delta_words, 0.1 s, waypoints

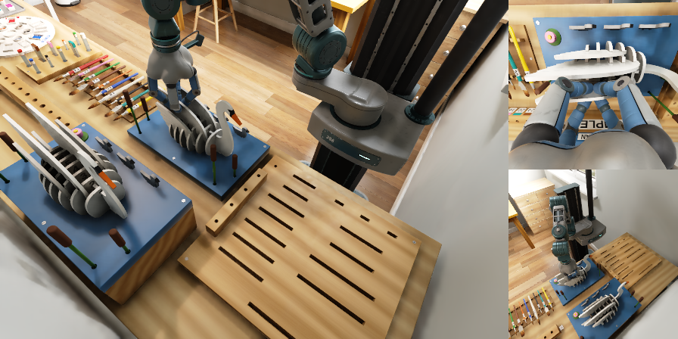R -165 494 579, -1 100 1, 14 1 -99, 8, tips 0 -13 156, 13 0 155, 0 14 156, -14 0 156. Base. Camera 1491, 5 80 60, 100 -7 0

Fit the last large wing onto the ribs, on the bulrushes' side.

R up 1 tipnear 1 tipright 1 open 10t500494500i506500500m500506500r494500500
